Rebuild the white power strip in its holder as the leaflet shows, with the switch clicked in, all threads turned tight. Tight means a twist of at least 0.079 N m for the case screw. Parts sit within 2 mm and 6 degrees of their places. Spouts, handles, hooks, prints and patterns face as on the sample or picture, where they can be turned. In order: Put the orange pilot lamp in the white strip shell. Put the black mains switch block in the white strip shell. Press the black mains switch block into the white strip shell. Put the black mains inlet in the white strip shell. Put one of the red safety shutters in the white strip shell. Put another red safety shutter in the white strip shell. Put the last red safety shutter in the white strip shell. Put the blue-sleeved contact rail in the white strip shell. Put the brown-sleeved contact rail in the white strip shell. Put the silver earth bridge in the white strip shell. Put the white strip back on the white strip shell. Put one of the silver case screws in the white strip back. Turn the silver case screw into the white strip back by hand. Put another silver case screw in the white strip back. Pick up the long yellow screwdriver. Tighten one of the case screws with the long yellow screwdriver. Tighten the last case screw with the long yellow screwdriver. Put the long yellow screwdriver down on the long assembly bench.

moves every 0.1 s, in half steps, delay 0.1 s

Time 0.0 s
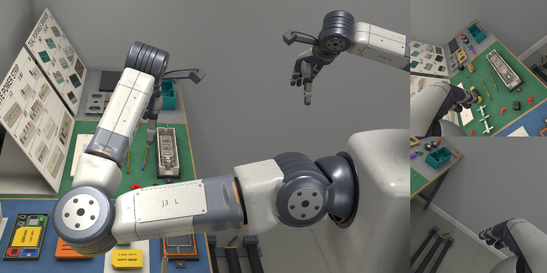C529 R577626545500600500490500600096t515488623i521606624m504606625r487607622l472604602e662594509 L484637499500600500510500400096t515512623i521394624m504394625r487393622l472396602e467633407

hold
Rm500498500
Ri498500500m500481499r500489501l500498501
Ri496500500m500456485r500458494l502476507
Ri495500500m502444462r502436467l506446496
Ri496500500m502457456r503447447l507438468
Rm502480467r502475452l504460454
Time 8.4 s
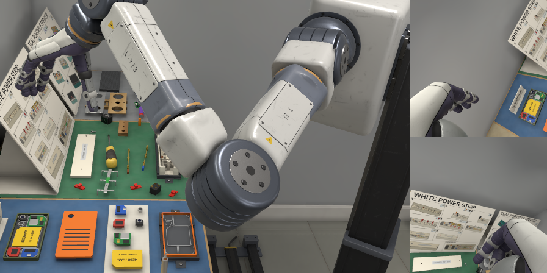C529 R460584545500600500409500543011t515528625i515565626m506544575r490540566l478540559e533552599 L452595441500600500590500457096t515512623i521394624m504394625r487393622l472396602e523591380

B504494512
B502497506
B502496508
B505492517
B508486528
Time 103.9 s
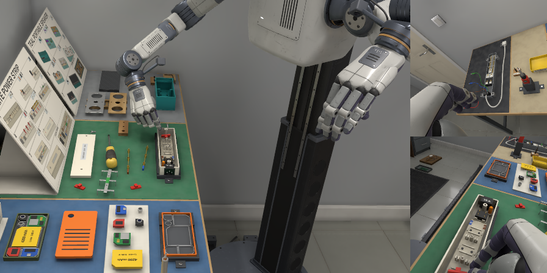C529 R483694605544589507511502401000t515542625i517553626m507544571r490540562l479539556e500623687 L573595442500600500579500562096t515512623i521394624m504394625r487393622l472396602e658591477

hold
R502500500500498502500t500503498i500496498
R504500500501496506500t500497499i500501499m500500503r500500502l500500502
R506502499502494514500t500491500i499507500m500500505r500499503
R510502499503490524500t500490500i499509500m500500506r500498503l500500503
R516504498502484534500r500500502l500500502
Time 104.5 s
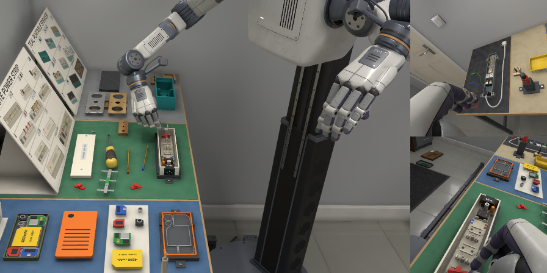C529 R484695605539592509514504401000t515537624i516556625m507543572r490540563l479540557e500622688 L573595442500600500579500562096t515512623i521394624m504394625r487393622l472396602e658591477

R522504497503480544500r500500502
R522506497501480546500t500499500l500499501
R520504498501482542500
R514502498500486532500l500499501
R510502499499490522500
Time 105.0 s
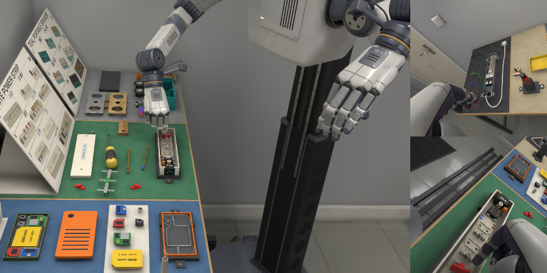C529 R487696605502599514527513404006t515532624i515562625m507544575r490540566l478539559e502618693 L573595442500600500579500562096t515512623i521394624m504394625r487393622l472396602e658591477

R506502499499494512500
hold
hold
hold
R500506502t500501500i500499500
R500512502t501505499i501496499m500500499l501500499
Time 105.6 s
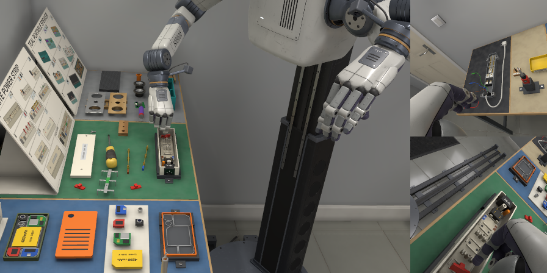C529 R488696605496599513528514405006t515532624i515562625m507544575r490540566l478539559e503617694 L573595442500600500579500562096t515512623i521394624m504394625r487393622l472396602e658591477

R500516502t500503500i500498500l501500500
R500518500t500504499i500497499
R498514502t500498500i499502500
R500510500t500503499i500497499
R500508500t501505499i501495499m500500497r500500497l500500498
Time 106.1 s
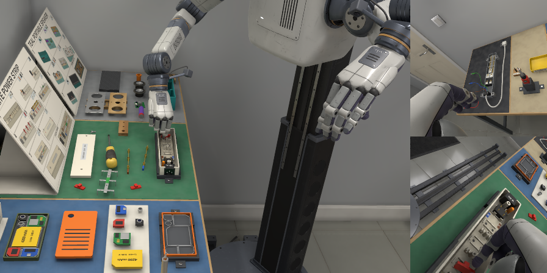C529 R488700605496599513528514405001t515536624i516559625m507544574r490540566l479539559e504619693 L573595442500600500579500562096t515512623i521394624m504394625r487393622l472396602e658591477

R500510500l500500497
R500508500m500500497
R500508500t499497501i499503501m499500503r500500502l500500502
Rt500501500i500499500m500500501r500501501l500500501
Rt500502499i500498499m500500498r500501498l500501498
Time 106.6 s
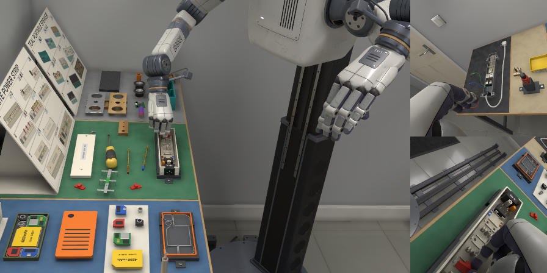C529 R488701605496599513528514405000t515538623i516556624m506543572r491540564l479539558e504620692 L573595442500600500579500562096t515512623i521394624m504394625r487393622l472396602e658591477

Rt500503499i500497499m500500497r500500497l501500497
Rt500501500i500499500m500500497r500500497l500500498
Rm500500498r499501498l500501499
Rl500501499
Rt500502500
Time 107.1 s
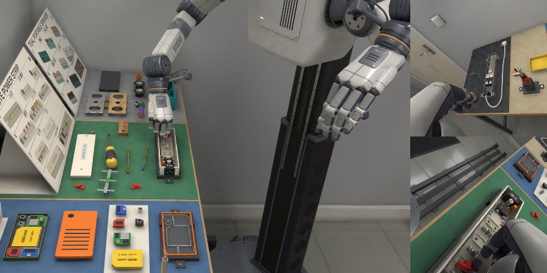C529 R488702605496599513528514405000t515538624i516555625m506544569r490541561l479540555e504620692 L573595442500600500579500562096t515512623i521394624m504394625r487393622l472396602e658591477

hold
Rt500503499
Ri500498500
Rm500500499
Ri500497499
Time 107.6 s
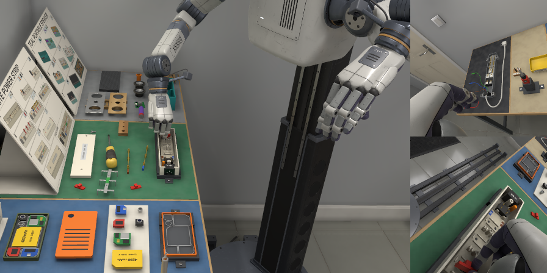C529 R488702605496599513528514405000t515539624i516556625m507544568r490541560l479540555e504620692 L573595442500600500579500562096t515512623i521394624m504394625r487393622l472396602e658591477

hold
Rt500503499
hold
hold
R500498500
R500496500m500500499r500501499
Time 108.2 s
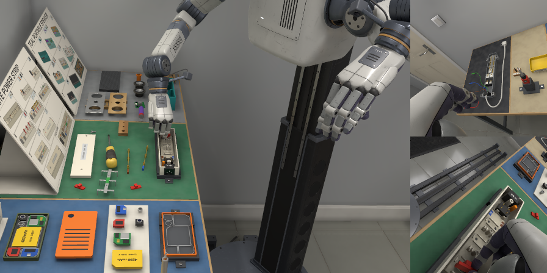C529 R488702605496599513528514405000t515539623i516555625m507544568r490541560l479540555e504620692 L573595442500600500579500562096t515512623i521394624m504394625r487393622l472396602e658591477

R500492500
R500490500
R500482500
R500476500
R500470500
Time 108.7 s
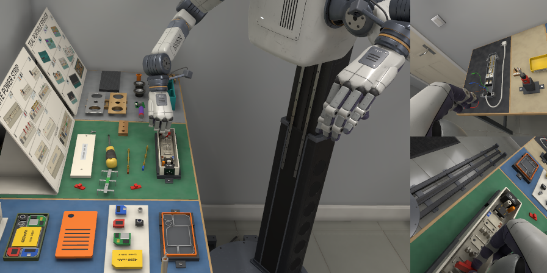C529 R488699605496599513528514405000t515539623i516555625m507544567r490542560l479540555e503618693 L573595442500600500579500562096t515512623i521394624m504394625r487393622l472396602e658591477

R500472500
R500482500
R500492500
hold
hold
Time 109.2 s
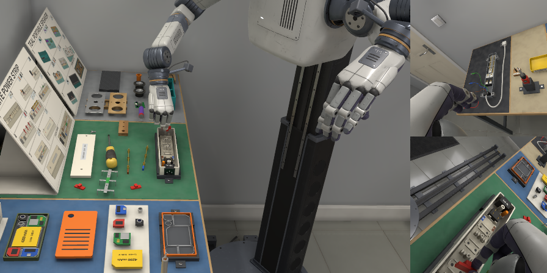C529 R488694605496599513528514405000t515539623i516555625m507544567r490542560l479540555e502616694 L573595442500600500579500562096t515512623i521394624m504394625r487393622l472396602e658591477

hold
R486500502496504498500
R468500506490508497500
R437500511479514494500e497484510
R415502514473518493500
R411504514471520495500
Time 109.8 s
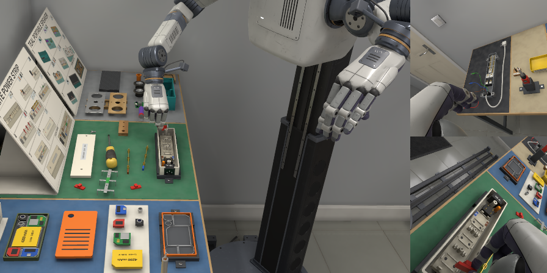C529 R480694606499600504523504403000t515539623i516555625m507544567r490542560l479540555e501613696 L573595442500600500579500562096t515512623i521394624m504394625r487393622l472396602e658591477

R425508511475518497500
R455532507484512498500
R478552503
R496556500t501504499l500500499
R500540498
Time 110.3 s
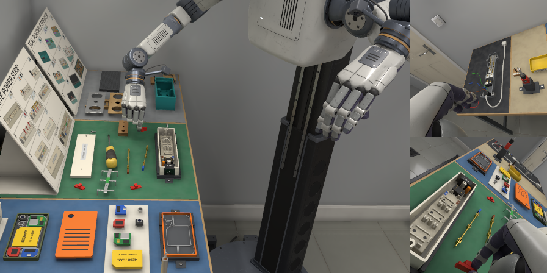C529 R467701608502599490512490401000t515539623i516555625m507544567r490542560l479540554e505621693 L573595442500600500579500562096t515512623i521394624m504394625r487393622l472396602e658591477

R500524500
R500518500i501497499
R500512502
R500510500t500502499i500497499
Rt500501500i500499500
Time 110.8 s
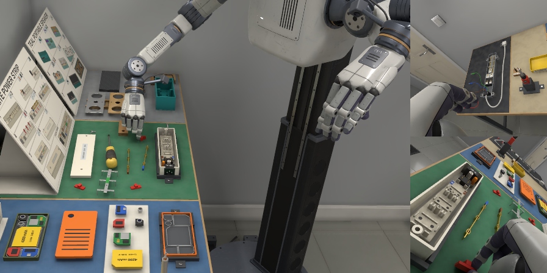C529 R467707607502599490512490401000t516539623i517555625m507544567r490542559l478540554e506623691 L573595442500600500579500562096t515512623i521394624m504394625r487393622l472396602e658591477

Rt500499500i500501500
Rt500497500i500504500
Rt500495500i499506500
Rt500488500i499512500m500500502r500499503l500500502
Rm500501504r500499504
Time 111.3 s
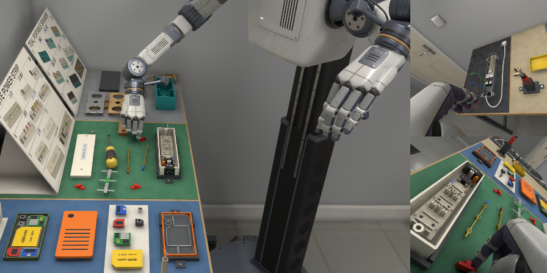C529 R467707607502599490512490401001t515535624i516559625m507544567r490542559l478540554e506624691 L573595442500600500579500562096t515512623i521394624m504394625r487393622l472396602e658591477

Rt499491501r500499505
Rt499494501m500501503r500499503l500500502
Rt499495501i499501501m500500502r500500502
Rt499495501r500500502
Rt500495501m500500502l500500502
Rt500495501
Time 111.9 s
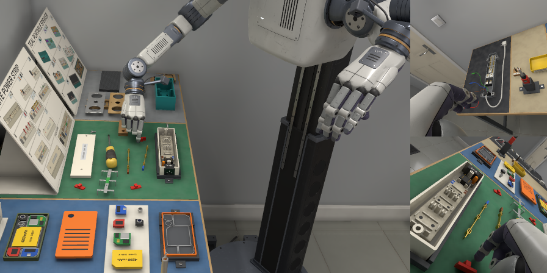C529 R467707607502599490512490401015t515526624i515569626m507544572r490541566l478540558e506623691 L573595442500600500579500562096t515512623i521394624m504394625r487393622l472396602e658591477

Rt500495501m499500502
Rl501499501
Rm500499501
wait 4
R502504502
R504504504502500500500
R508502503506500501500
R513502505510500501500
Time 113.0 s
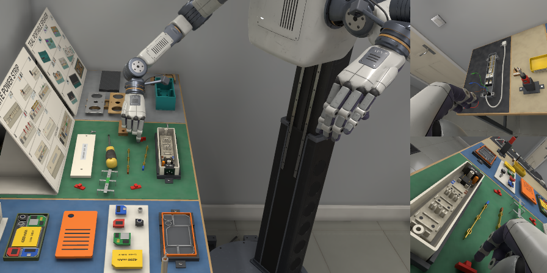C529 R467707608501600492512492401016t514525624i515569626m507544574r490541566l479539559e506623691 L573595442500600500579500562096t515512623i521394624m504394625r487393622l472396602e658591477

R515502504510500501500
R515502504510500501500
R512500503508500501500
R508500501506500501500t501499500
R502500502t500502500
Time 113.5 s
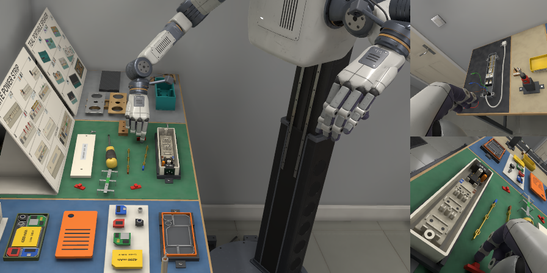C529 R470707609500600500512500401019t515522625i515569626m507544574r490541566l479539559e504621692 L573595442500600500579500562096t515512623i521394624m504394625r487393622l472396602e658591477

R498500504t500503500
R497498506
R499498506
R499496506
R499496506
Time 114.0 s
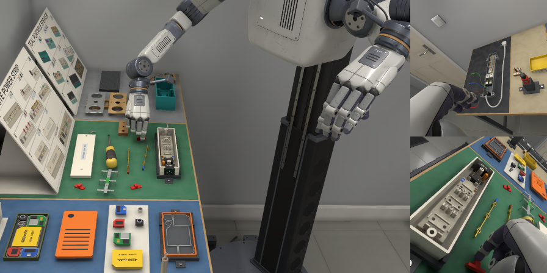C529 R470707610500600500512500401016t515524625i515569626m507544574r490541566l479539559e504620693 L573595442500600500579500562096t515512623i521394624m504394625r487393622l472396602e658591477

R499496506
R499496506
R499496506
R497494506
R499494506
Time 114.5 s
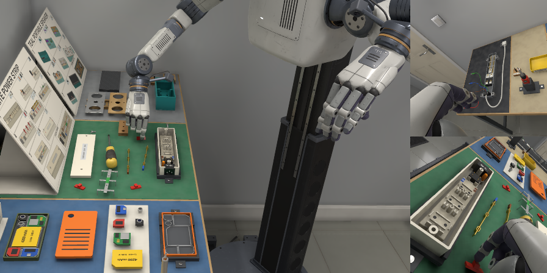C529 R470706611500600500512500401016t515525625i515569626m507544574r490541566l479539559e504618694 L573595442500600500579500562096t515512623i521394624m504394625r487393622l472396602e658591477

R499494506
R500492504
R500490502
R500486500
R500486500
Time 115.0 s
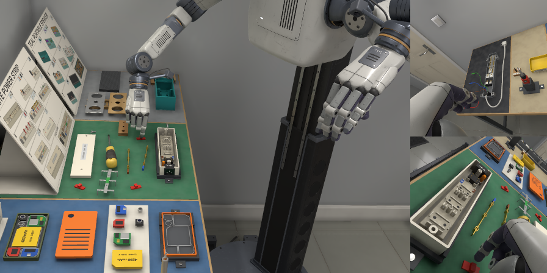C529 R470704612500600500512500401016t515525625i515569626m507544574r490541566l479539559e503616695 L573595442500600500579500562096t515512623i521394624m504394625r487393622l472396602e658591477

R498488500
R498492500
R500496500
hold
hold
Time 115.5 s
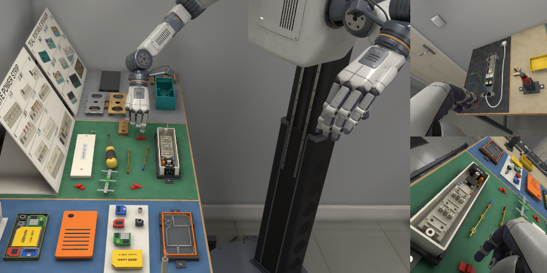C529 R470702612500600500512500401016t515525625i515569626m507544574r490541566l479539559e503615696 L573595442500600500579500562096t515512623i521394624m504394625r487393622l472396602e658591477

hold
R496498498501498494500t500505499i500495499
R488494497502496486500t500509498i501491498m500500497r500500497l500500498
R475488493504494469500t500504499i500496499m499500500r500499500l500500501
R465482490507490457500t501506499i501495499m500500498r500500498l500500499
R458478487508488449500t500497501i500503501m500500502r500500501l500500501
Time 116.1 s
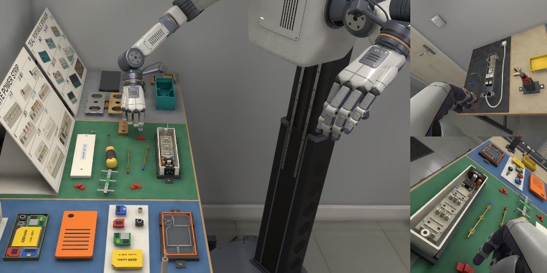C529 R467700612513599502515500401007t515531624i515563624m506543573r490540565l479539559e500616693 L573595442500600500579500562096t515512623i521394624m504394625r487393622l472396602e658591477

R460478487508488451500
R473484489508490461500
R483488492507492473500r500500501
R494494497
R496496500502498496500
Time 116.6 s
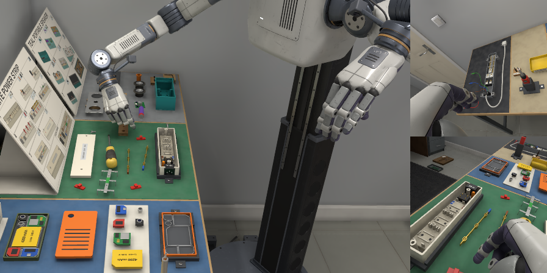C529 R461696609544589511524500403011t515528625i516565625m507543574r490540566l478539559e488624676 L573595442500600500579500562096t515512623i521394624m504394625r487393622l472396602e658591477

hold
R500500500
hold
R514508498
R536522500
R546538499500498500500
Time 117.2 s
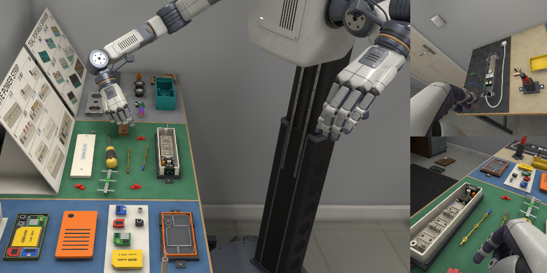C529 R462696609544589511524500403011t515528625i516565625m507543574r490540566l478539559e489625677 L573595442500600500579500562096t515512623i521394624m504394625r487393622l472396602e658591477

R534548500
R514548498
R504538500
R500524498
R498512500
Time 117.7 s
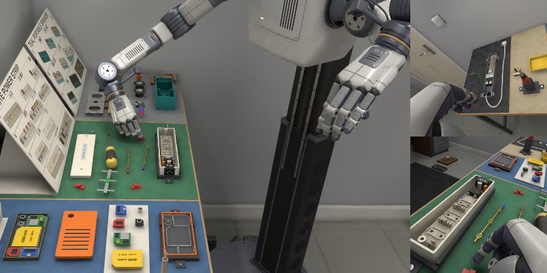C529 R468706609544589511525500403011t515528625i516565625m507543574r490540566l478539559e492628675 L573595442500600500579500562096t515512623i521394624m504394625r487393622l472396602e658591477

hold
hold
R500500500
Rt500506500i500496500
hold
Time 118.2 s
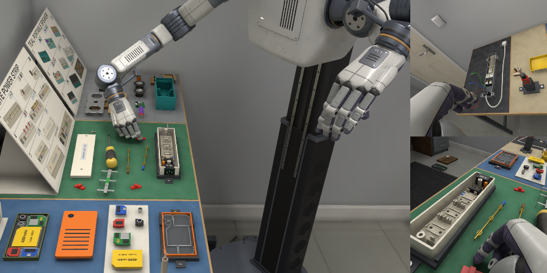C529 R468707609544589511525500403011t515528625i516565625m507543574r490540566l478539559e492629674 L573595442500600500579500562096t515512623i521394624m504394625r487393622l472396602e658591477

Rt500506500i500495500
Rt500506500i500495500
Rt500505500i500495500
Rt500503500i500497500
Rt500504498i501496498m500500499r500500499
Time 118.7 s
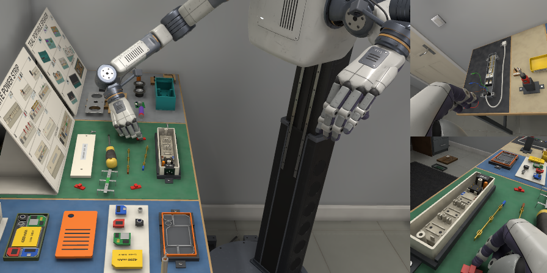C529 R468707609544589511525500403001t515535625i515560626m507543574r490540566l478539559e492629674 L573595442500600500579500562096t515512623i521394624m504394625r487393622l472396602e658591477

Rt500507497i501493497m500500497r500500497l501500498
hold
Rt501509498i501492498m500500497r500500497l501501497
Rm500500497r500500497
Rm500500497l500500498
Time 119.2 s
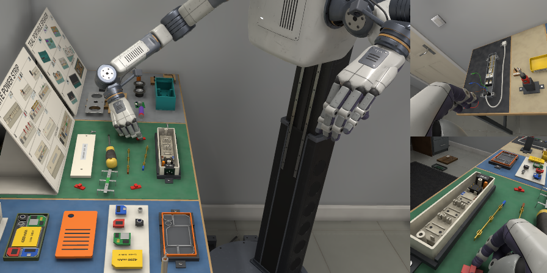C529 R468707609544589511525500403000t515536625i516559625m507544570r490540562l479540556e492629674 L573595442500600500579500562096t515512623i521394624m504394625r487393622l472396602e658591477

Rm500500497r500500497l500500498
hold
Rm500500497r500501497l500501498
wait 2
R500490500m500501498r500501499l500501499
R502476500
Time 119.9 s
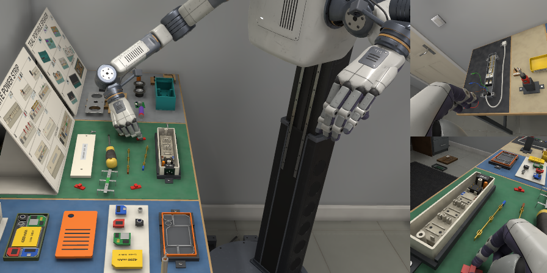C529 R468707609544589511525500403000t515536625i516559626m507544566r490541558l478541553e492629674 L573595442500600500579500562096t515512623i521394624m504394625r487393622l472396602e658591477

R510452499500502500500
R522436497500506500500
R548430494500514500500
R574442491498520498500e524448570
R587474490498522498500
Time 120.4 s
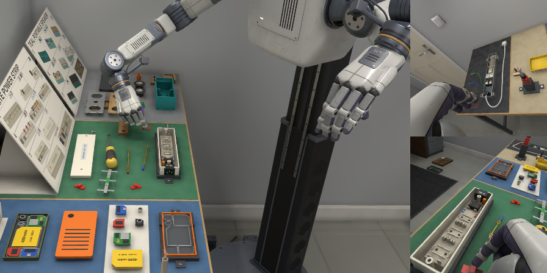C529 R476693608544589508517500402001t515536625i516559626m507545565r490542558l478542552e494620686 L573595442500600500579500562096t515512623i521394624m504394625r487393622l472396602e658591477

R581508489498522498500
R559536491498516498500
R534544494498510500500
R512534499
hold
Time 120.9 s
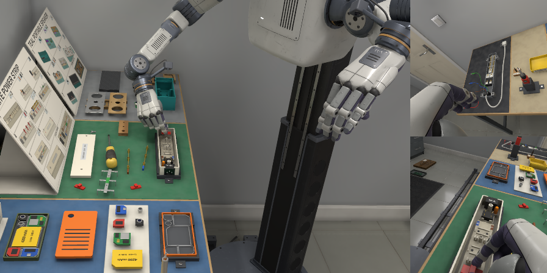C529 R489699606545589501506498400001t515536625i516559626m507545565r490542558l478542552e501620691 L573595442500600500579500562096t515512623i521394624m504394625r487393622l472396602e658591477

R500502500
hold
hold
R500506498504498500500
R498512498508496499500
R498514498508496499500
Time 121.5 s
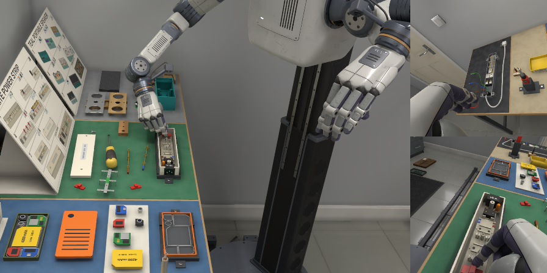C529 R489700606545589504507500400001t515536625i516559626m507545565r490542558l478542552e501621689 L573595442500600500579500562096t515512623i521394624m504394625r487393622l472396602e658591477

R500510500
R500508500
hold
hold
hold
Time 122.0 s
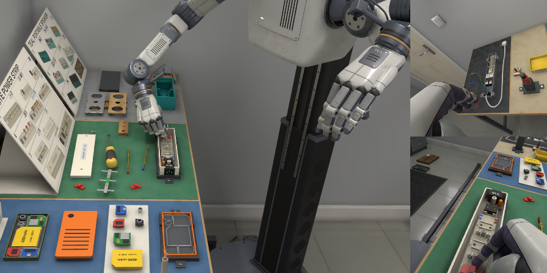C529 R489702606545589506508502400000t515537625i516559626m507545565r490542558l478542552e500622688 L573595442500600500579500562096t515512623i521394624m504394625r487393622l472396602e658591477

hold
Rt500504499i500496499
Rt499500500i500501500
Rt500498500i500502500
Rt500495500i500504500
R502502500t500491500i499507500m500500502r500500502l500500501
